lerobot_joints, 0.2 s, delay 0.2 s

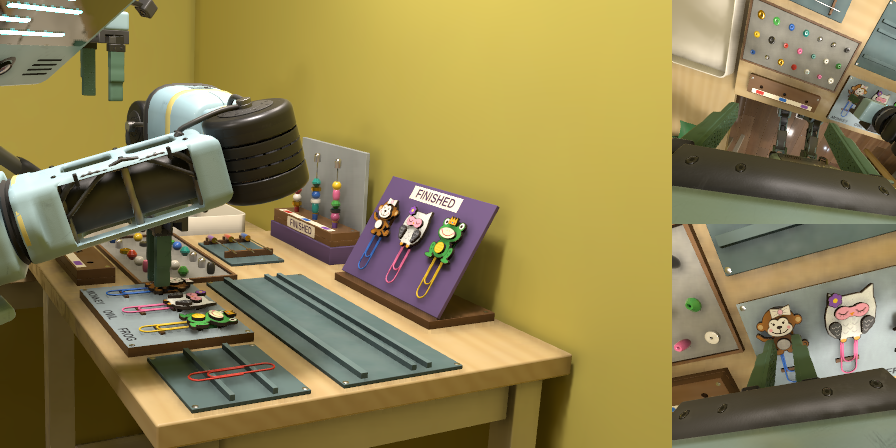R joints 145 22 -93 114 -73 87 -83, 424 -41 24, 1 0 -100, -10 -99 0, 20. L joints 168 38 -84 96 128 -115 68, 426 193 264, 0 0 -100, 0 -100 0, 110. Torso joints 236. Base. Camera -38 -1115 346, 57 80 -20, 82 -57 5
{"right_j1.pos": 145.2, "right_j2.pos": 22.0, "right_j3.pos": -92.6, "right_j4.pos": 113.6, "right_j5.pos": -73.4, "right_j6.pos": 87.1, "right_j7.pos": -83.4, "right_grip.pos": 18, "left_j1.pos": 167.8, "left_j2.pos": 38.4, "left_j3.pos": -84.0, "left_j4.pos": 96.1, "left_j5.pos": 128.1, "left_j6.pos": -115.0, "left_j7.pos": 68.4, "left_grip.pos": 100, "t1.pos": 236.3, "forward.pos": 0.0, "left.pos": 0.0, "turn_left.pos": 0.0}

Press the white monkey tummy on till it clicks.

{"right_j1.pos": 145.7, "right_j2.pos": 22.0, "right_j3.pos": -92.0, "right_j4.pos": 113.3, "right_j5.pos": -72.6, "right_j6.pos": 87.7, "right_j7.pos": -83.6, "right_grip.pos": 18, "left_j1.pos": 167.8, "left_j2.pos": 38.4, "left_j3.pos": -84.0, "left_j4.pos": 96.1, "left_j5.pos": 128.1, "left_j6.pos": -115.0, "left_j7.pos": 68.4, "left_grip.pos": 100, "t1.pos": 236.3, "forward.pos": 0.1, "left.pos": 0.1, "turn_left.pos": 0.0}
